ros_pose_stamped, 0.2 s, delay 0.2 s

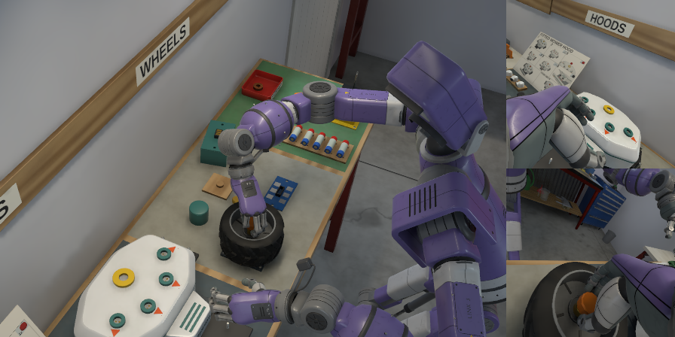R 482 78 965, 0 -1 -100, -56 83 -1, 37, tips 15 21 124, 24 73 125, 6 73 125, -10 40 66. L 479 369 1091, 50 -65 -57, -79 -61 -1, 53, tips 15 -13 124, 21 -81 125, 4 -81 125, -13 -81 122. Base. Camera 369 1076 2149, 9 -71 -70, -98 -19 7
right_pose: {position: {x: 0.4821, y: 0.0777, z: 0.9652}, orientation: {x: 0.290, y: -0.957, z: 0.003, w: 0.001}}
right_gripper: {position: 0.0369}
right_thumb: {thumb_x: 0.0147, thumb_y: 0.0208, thumb_z: 0.1244}
right_index: {index_x: 0.0240, index_y: 0.0725, index_z: 0.1250}
right_middle: {middle_x: 0.0062, middle_y: 0.0730, middle_z: 0.1254}
right_ring: {ring_x: -0.0098, ring_y: 0.0404, ring_z: 0.0657}
left_pose: {position: {x: 0.4789, y: 0.3691, z: 1.0908}, orientation: {x: 0.794, y: -0.394, z: 0.416, w: 0.203}}
left_gripper: {position: 0.0533}
left_thumb: {thumb_x: 0.0148, thumb_y: -0.0126, thumb_z: 0.1240}
left_index: {index_x: 0.0208, index_y: -0.0809, index_z: 0.1254}
left_middle: {middle_x: 0.0042, middle_y: -0.0810, middle_z: 0.1254}
left_ring: {ring_x: -0.0130, ring_y: -0.0815, ring_z: 0.1217}
base: {forward: 0.0000, left: 0.0000, turn_left: 0.000}

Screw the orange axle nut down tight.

right_pose: {position: {x: 0.4822, y: 0.0772, z: 0.9646}, orientation: {x: 0.283, y: -0.959, z: 0.003, w: 0.000}}
right_gripper: {position: 0.0290}
right_thumb: {thumb_x: 0.0148, thumb_y: 0.0220, thumb_z: 0.1244}
right_index: {index_x: 0.0239, index_y: 0.0662, index_z: 0.1250}
right_middle: {middle_x: 0.0062, middle_y: 0.0648, middle_z: 0.1254}
right_ring: {ring_x: -0.0098, ring_y: 0.0404, ring_z: 0.0658}
left_pose: {position: {x: 0.4788, y: 0.3689, z: 1.0910}, orientation: {x: 0.794, y: -0.394, z: 0.416, w: 0.203}}
left_gripper: {position: 0.0531}
left_thumb: {thumb_x: 0.0148, thumb_y: -0.0122, thumb_z: 0.1240}
left_index: {index_x: 0.0208, index_y: -0.0810, index_z: 0.1254}
left_middle: {middle_x: 0.0042, middle_y: -0.0804, middle_z: 0.1253}
left_ring: {ring_x: -0.0125, ring_y: -0.0822, ring_z: 0.1215}
base: {forward: 0.0001, left: 0.0000, turn_left: 0.000}
